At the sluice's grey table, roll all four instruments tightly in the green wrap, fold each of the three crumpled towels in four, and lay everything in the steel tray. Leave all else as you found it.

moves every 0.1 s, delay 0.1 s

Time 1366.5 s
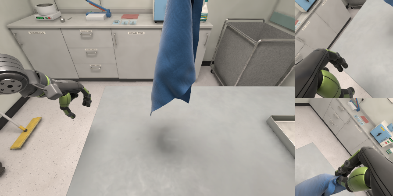C542 R520492339500600500466500594000t515538625i526547625m507549627r490543556l478542551e575494283 L444589335500600500458500409045t515483624i524423625m507423625r490460566l478460559e375554266 E500542

hold
hold
L503498499500500498500
L504498499499499496500
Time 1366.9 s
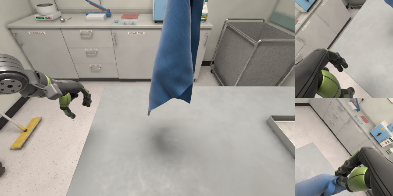C542 R520492339500600500466500594000t515538625i526547625m507549627r490543556l478542551e575494283 L444589335501600500458500409045t515483624i524423625m507423625r490460566l478460559e375554266 E500542

L507498499498498494500
L510497500497498491500
L512497500496497488500
L513497500496497486500
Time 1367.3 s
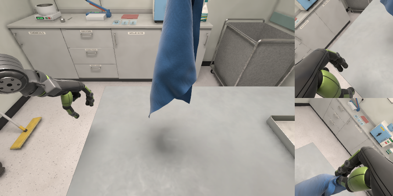C542 R520492339500600500466500594000t515538625i526547625m507549627r490543556l478542551e575494283 L448589335512599496460501408045t515483624i524423625m507423625r490460566l478460559e375554266 E500542

L513497500496497485500
L514496500495496485500
L514497500495496485500
L514497500495497485500
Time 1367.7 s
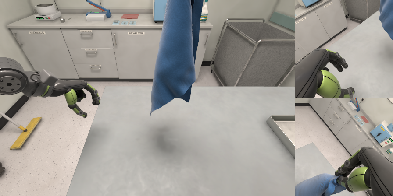C542 R520492339500600500466500594000t515538625i526547625m507549627r490543556l478542551e575494283 L454588335534594491466503406045t515483624i524423625m507423625r490460566l478460559e375556265 E500542

L514497499496497486500
L514497499496496486500
L514498499495496485500
L514498500495496485500
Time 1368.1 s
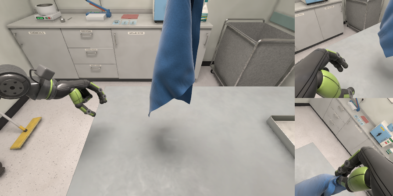C542 R520492339500600500466500594000t515538625i526547625m507549627r490543556l478542551e575494283 L461587335554583487472503404045t515483624i524423625m507423625r490460566l478460559e375558265 E500542

L514498500496497485500
L515498499496497485500
L515499499495496486500
L514498499495497486500
